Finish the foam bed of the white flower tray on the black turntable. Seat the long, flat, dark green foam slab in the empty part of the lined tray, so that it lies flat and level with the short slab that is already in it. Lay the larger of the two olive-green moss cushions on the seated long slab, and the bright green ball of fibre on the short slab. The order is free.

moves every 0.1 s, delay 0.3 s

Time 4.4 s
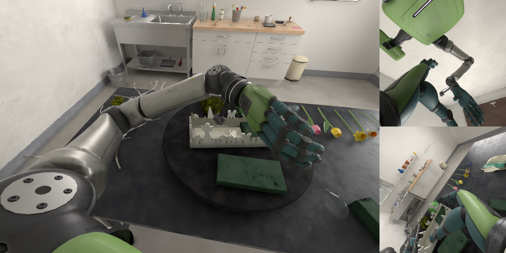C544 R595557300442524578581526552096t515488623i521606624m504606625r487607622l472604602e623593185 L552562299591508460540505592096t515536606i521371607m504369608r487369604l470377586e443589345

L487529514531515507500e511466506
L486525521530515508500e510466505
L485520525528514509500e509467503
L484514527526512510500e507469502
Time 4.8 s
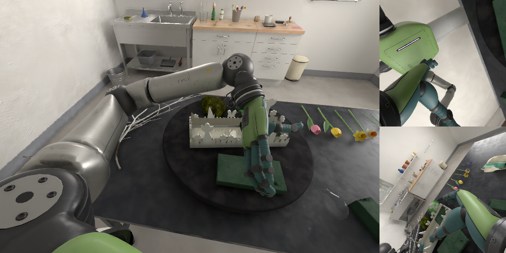C544 R595557300442524578581526552096t515488623i521606624m504606625r487607622l472604602e623593185 L548578297578537449563464569096t515536606i521371607m504369608r487369604l470377586e449575349

L484509529524510510500e506471500
L484505530522509510500e505473499
L485502528519508510500e504475499
L485499526517506509500e503478498
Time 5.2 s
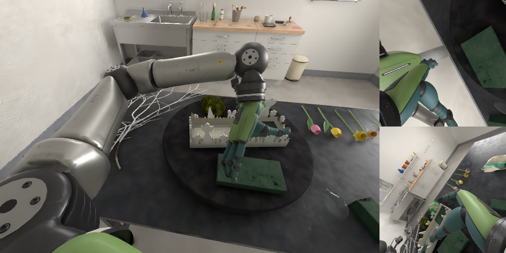C544 R595557300442524578581526552096t515488623i521606624m504606625r487607622l472604602e623593185 L540589310559569458581450531096t515536606i521371607m504369608r487369604l470377586e453558351

L487497524514505509500e502481498
L488496521512504508500e502484498
L490495517510503507500e501486498
L492496513508502505500e500489498
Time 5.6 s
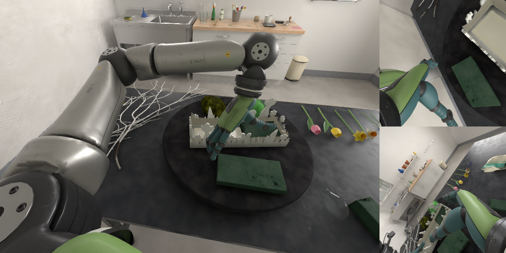C544 R595557300442524578581526552096t515488623i521606624m504606625r487607622l472604602e623593185 L533590321546584471589455511096t515536606i521371607m504369608r487369604l470377586e454551350

L494497510506501504500
L497498506504500502500
L499499502
hold
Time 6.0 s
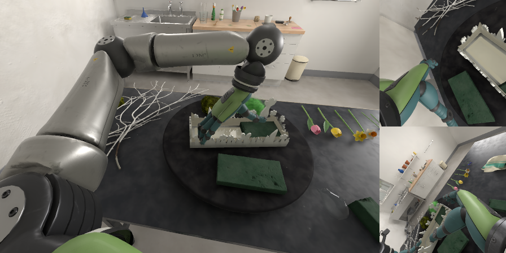C544 R595557300442524578581526552096t515488623i521606624m504606625r487607622l472604602e623593185 L528589329536592482593464500096t515536606i521371607m504369608r487369604l470377586e454544349

hold
R497507503496501500500t500501500i500499500m500499500r500499500l500499500 L500508500t500499501i500501501m500502501r500501501l501502502e499497499
R494516506492502500500t500506501i500494501m500493500r500493500l500495503 L500519499t500494506i500506506m500507506r500507506l502507507e499494499
R490524510487504500500t500509501i500492501m500488500r500488500l500492504 L500532500t500488510i500511510m500512510r500512510l502511510e499494499
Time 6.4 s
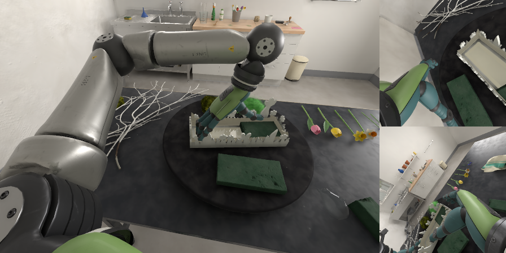C544 R595557300442524578581526552096t515488623i521606624m504606625r487607622l472604602e623593185 L527588331534593486594465499096t515536606i521371607m504369608r487369604l470377586e454544349

R487531513483505501500t500508501i500493501m500489500r500490500 L500541500t500489509i500512510m500512510r500512510l501512510e501503501
R486534515482505501500t500506500i500495500m500495500r500495500l500499501 L500544500t500491506i500514509m500513509r500513509l500511508e502513503
R486535515482505500500t500503500i500499500m500501500r500498500l500498501 L500543500t500495503i500515508m500513507r500513508l500510506
R486536515481505500500t500510501i500495501m500498500 L500535500t500496502i500514507m500514505r500513505l500510505
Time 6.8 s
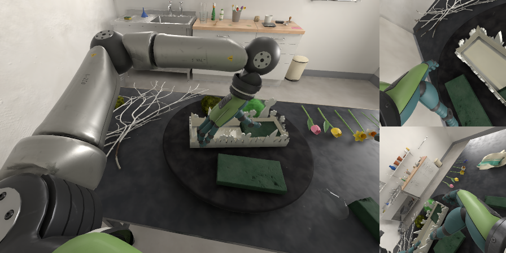C544 R593564302445532577583532546091t515494624i521600625m504599625r488599622l472600605e623593190 L527596331534593486594465499096t515531612i521376613m504376614r487375610l472387595e453542349

R486536515481505500500t500502500i500499500m500499500 L500522500500500501500t500496502i500512504m500513502r500513503l500508504
R486535515481505500500t500506500i500497500m500498500 L499510500t500494504i500510502m500511501r500511501l500502501
R486535515481505501500t500496499i500500499 L500503500t500492504m500506500r500506500l500501501
R486535515482505501500t500496500 Lt500489504i500504500m500505500r500505500
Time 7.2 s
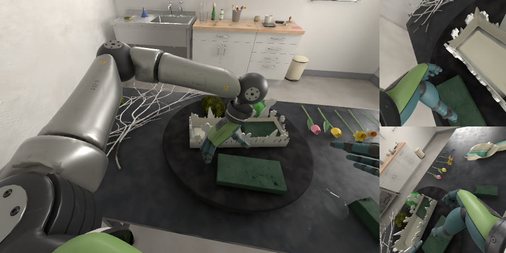C544 R587580308450552569585544529079t515501625i521595626m504595625r488594622l472594607e622592205 L527614331534593486594465499096t515521619i521394624m504393624r487392621l472401605e454548350

R486537515482505500500i500501500 Lt500487503i500503500r500504500
R486536516481505500500e487495534 Lt500490501l500501500
R486534515482505500500e491486531 Lm500501500
R490527512486504500500e495483523 Lt500496500
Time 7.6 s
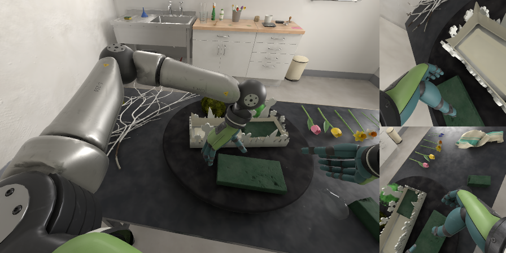C544 R581598315454571554586551507077t515501624i521593625m504593625r488594622l472593608e616593225 L527616331533593486594466499090t515510624i521405626m504405625r488404622l472405607e455549350

R493519508490502500500e497485516 Lt500496501i500502500m500502500
R497509504495501500500e499491508 Lt500498500i500500499m500501500
Lt500496500i500499500m500501500
Lt500501500i500499500m500499500
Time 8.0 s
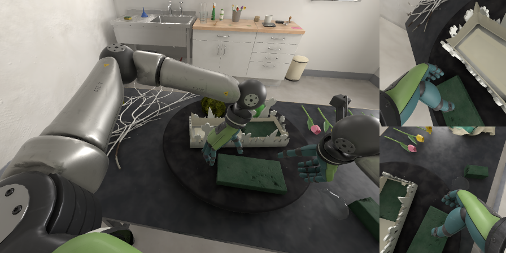C544 R576611320457581540586550490078t515500625i521593626m504593625r488594622l472593608e614589234 L527616331533593486594466499080t515501624i521406626m504406625r488406622l473409608e455549350

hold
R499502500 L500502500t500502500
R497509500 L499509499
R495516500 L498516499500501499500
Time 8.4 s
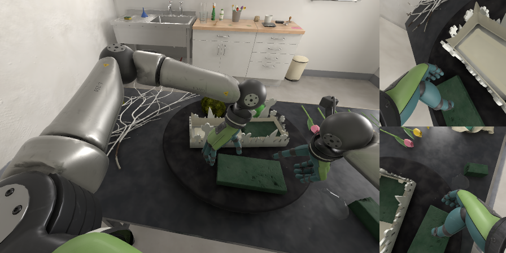C544 R575613321457583537586550487078t515500625i521593626m504593625r488594622l472593608e613586236 L527616331533593486594466499076t515498625i521406626m504407625r488406622l473409608e455549350

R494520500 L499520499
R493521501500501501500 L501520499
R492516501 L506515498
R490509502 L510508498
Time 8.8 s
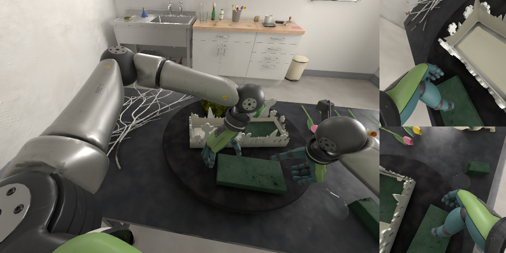C544 R574618321457583537586550488078t515500625i521593626m504593625r488594622l472593608e612590235 L527621331534593485594465498078t515500625i521407626m504406625r488406622l473409608e455552350

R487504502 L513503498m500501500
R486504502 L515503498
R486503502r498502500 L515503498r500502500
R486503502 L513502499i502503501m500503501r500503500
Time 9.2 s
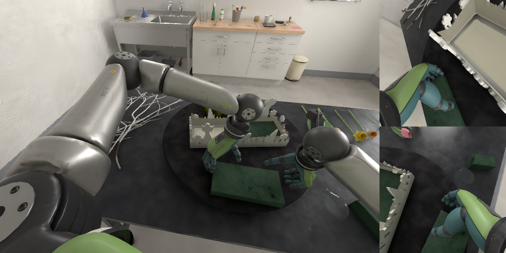C544 R570623321457582537585550487078t515500625i521593626m504593625r489592621l472593608e610592237 L529626330533593485594466498080t515500625i520406625m504405625r487405621l473409608e459554350

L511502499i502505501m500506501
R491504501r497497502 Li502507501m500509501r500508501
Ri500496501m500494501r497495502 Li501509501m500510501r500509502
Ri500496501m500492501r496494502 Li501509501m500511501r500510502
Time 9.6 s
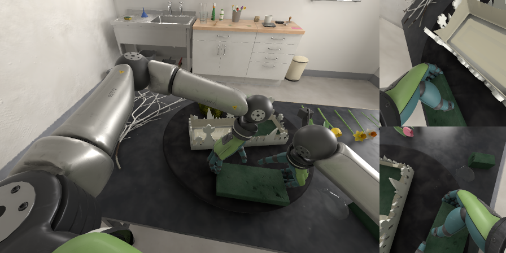C544 R567623322459583537586549486082t515500625i521595625m504598625r489597620l472594607e609592239 L533626329532594486595468497083t515500625i520402625m504401625r487401621l473409608e463554350

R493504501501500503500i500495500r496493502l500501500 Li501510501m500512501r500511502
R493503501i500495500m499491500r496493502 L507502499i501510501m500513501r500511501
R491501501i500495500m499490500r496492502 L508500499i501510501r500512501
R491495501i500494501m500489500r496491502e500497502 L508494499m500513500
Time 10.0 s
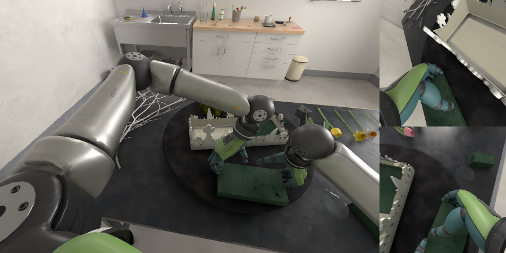C544 R566623322459584537587548486082t515500625i521596625m504598625r489598621l472594607e608592240 L534626329531594485595468497082t515500625i521403625m504402625r487402621l473409608e464554350

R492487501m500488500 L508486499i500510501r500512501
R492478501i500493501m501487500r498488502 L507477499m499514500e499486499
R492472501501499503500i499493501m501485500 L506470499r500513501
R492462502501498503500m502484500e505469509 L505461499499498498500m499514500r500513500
